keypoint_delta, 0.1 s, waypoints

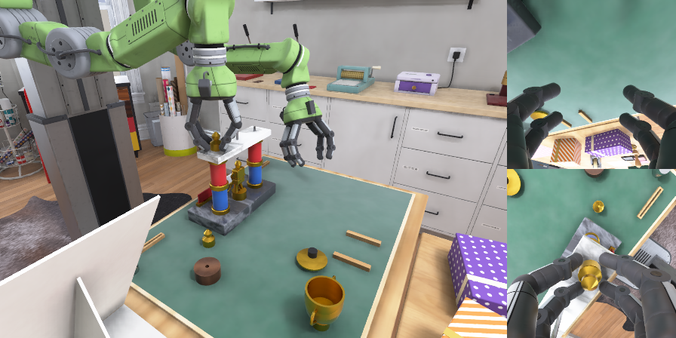R -80 219 566, 0 100 -1, -100 0 -2, 16, tips 19 -16 147, 18 16 147, -18 16 147, -18 -16 147. L 141 311 686, 20 90 -38, 89 0 46, 68, tips 18 42 146, 18 -42 146, -18 -42 147, -18 42 146. Base. Camera 424, 0 45 90, 100 1 0

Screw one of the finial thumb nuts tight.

R500500500495500507507500491t500499500i500500500m500500500r500500500 L500501499499500500499500500t500500500i500500500r500500500 B500500500
